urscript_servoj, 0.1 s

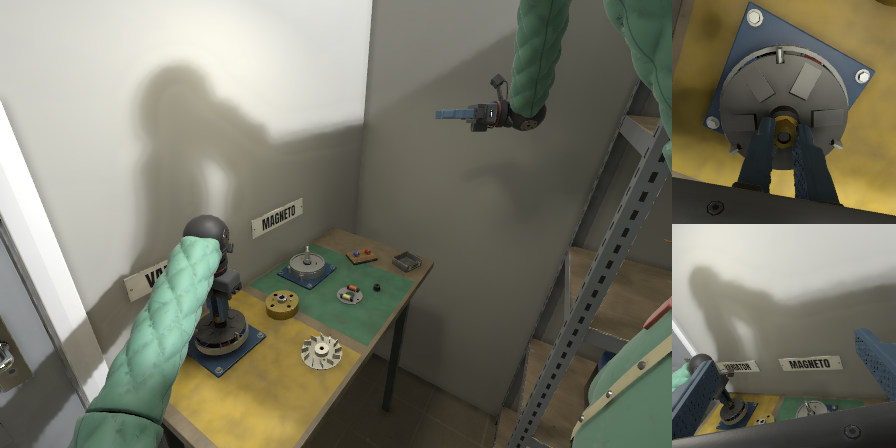R joints 145 -9 131 129 116 105 -133, 663 -411 517, 80 59 -7, 58 -80 -14, 110. L joints 51 35 -50 96 59 -106 161, 819 206 92, 0 0 -100, -90 -43 0, 16. Torso joints 743. Base. Camera 232 433 624, 62 -64 -44, -70 -71 4
servoj([2.5394, -0.1593, 2.2862, 2.2577, 2.0248, 1.8332, -2.3178]) # right
rq_move(0) # right
servoj([0.8981, 0.6044, -0.8679, 1.6707, 1.0309, -1.8560, 2.8013]) # left
rq_move(218) # left
set_torso([0.743])
set_base([0.000, 0.000, 0.0000])

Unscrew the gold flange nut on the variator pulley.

servoj([0.8984, 0.6040, -0.8681, 1.6708, 1.0325, -1.8566, 2.7989]) # left
rq_move(183) # left
